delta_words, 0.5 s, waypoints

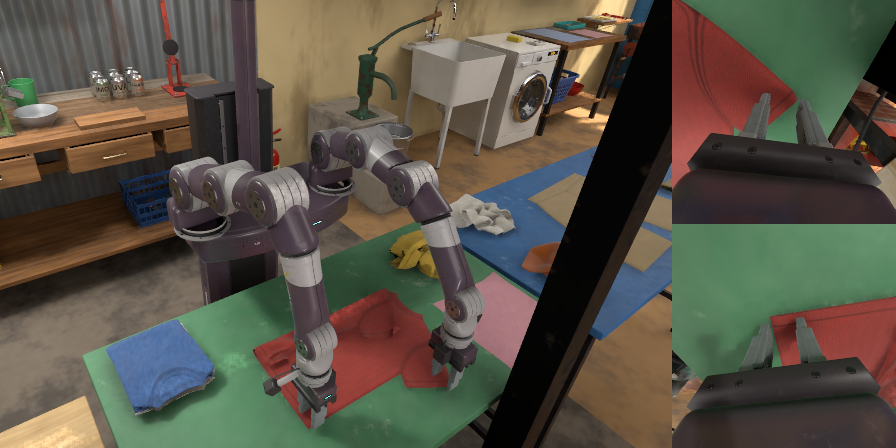R 1 887 629, 0 100 0, -61 -1 80, 34. L 304 883 737, 0 100 0, 60 0 -80, 38. Base. Camera 1709, 3 55 84, 100 -6 0

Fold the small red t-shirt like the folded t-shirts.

R down 9 tipaway 0 L down 10 tipaway 0
